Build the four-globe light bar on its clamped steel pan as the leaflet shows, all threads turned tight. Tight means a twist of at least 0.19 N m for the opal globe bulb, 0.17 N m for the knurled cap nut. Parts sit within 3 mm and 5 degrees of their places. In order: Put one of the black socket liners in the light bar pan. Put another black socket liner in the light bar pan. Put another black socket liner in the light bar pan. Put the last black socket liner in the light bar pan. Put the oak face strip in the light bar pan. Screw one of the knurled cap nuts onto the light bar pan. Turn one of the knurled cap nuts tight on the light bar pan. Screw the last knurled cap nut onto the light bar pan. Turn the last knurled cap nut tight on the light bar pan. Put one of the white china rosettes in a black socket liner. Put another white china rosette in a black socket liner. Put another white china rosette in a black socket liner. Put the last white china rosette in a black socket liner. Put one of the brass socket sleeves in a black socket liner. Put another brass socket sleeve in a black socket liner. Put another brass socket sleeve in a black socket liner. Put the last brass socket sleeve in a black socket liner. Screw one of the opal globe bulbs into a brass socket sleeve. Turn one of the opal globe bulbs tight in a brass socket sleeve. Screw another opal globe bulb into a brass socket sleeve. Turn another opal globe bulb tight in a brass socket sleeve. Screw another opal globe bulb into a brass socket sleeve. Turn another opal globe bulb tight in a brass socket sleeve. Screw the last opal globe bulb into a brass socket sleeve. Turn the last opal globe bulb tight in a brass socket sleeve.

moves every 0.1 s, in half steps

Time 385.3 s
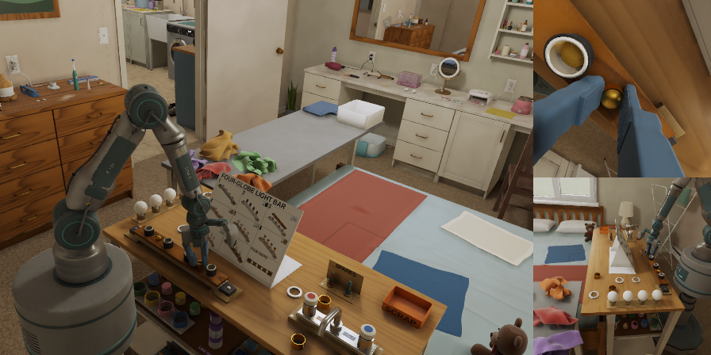C528 R465754560510600499599490494022e426602545

R500504498500500498510
R500504498500500498509
hold
hold
hold
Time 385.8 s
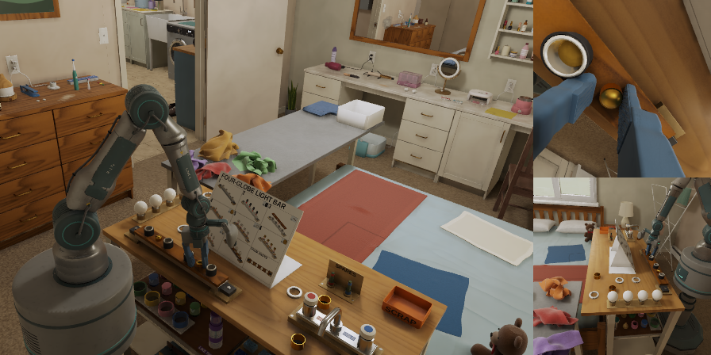C528 R465754560510599499599490494031e426602545

R500500504500480500500
R502498506500454500500
R502492508500430500500
R497484508500418500500
R494478509500412500500
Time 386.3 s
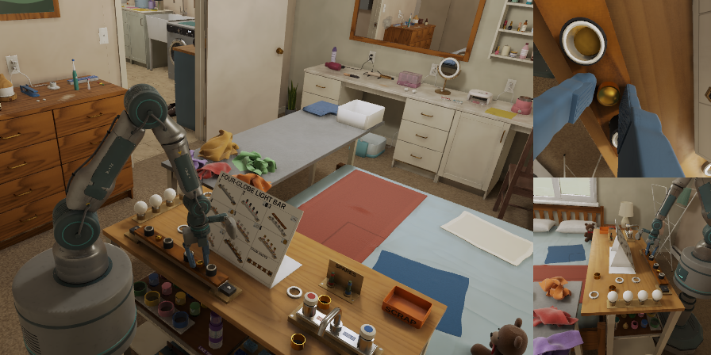C528 R466752562509600503593490535031e425601544

R492472510501406498500
R490470510500400500500
R488476508500394500500
R484488506500388500500
R483496503500384500500
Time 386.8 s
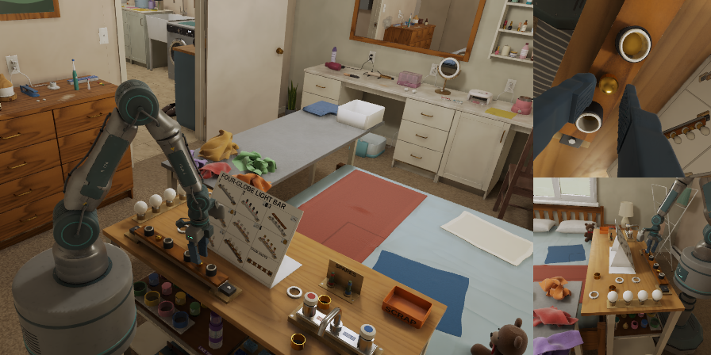C528 R464746564504599510532490594031e421598541

R481498500500380500500
R483500496500378502500
R483502492500378502500
R486502491500378500500
R486502488498378499500
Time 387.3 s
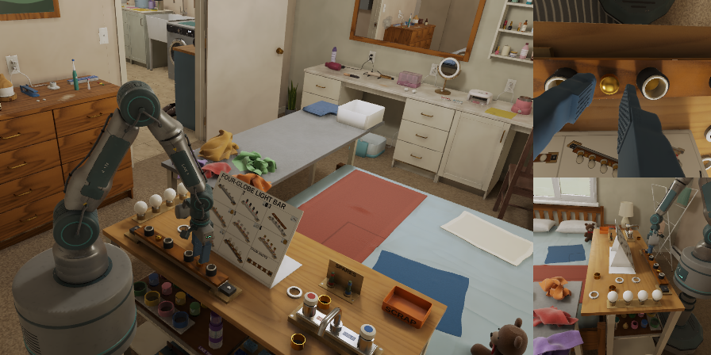C528 R460746563493599508433489574031e422599541

R489502485499378499500
R492502486498378501500
R495502485498378501500
R499504484498380500500
R502512484500380500500
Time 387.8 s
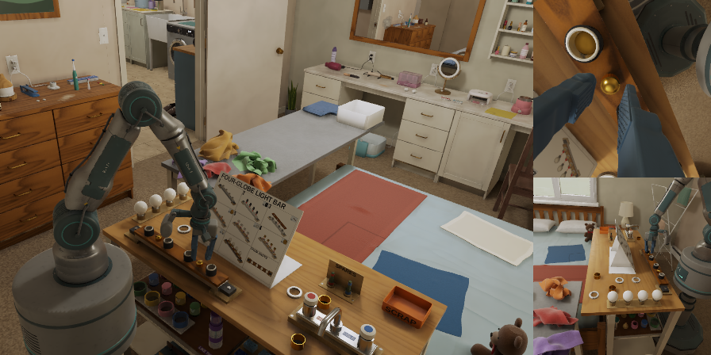C528 R459746560490599498403490477031e422600542

R506524485500380500500
R509532486498378499500
R510538490498378499500
R510530494499392498500
R508520498499416498484
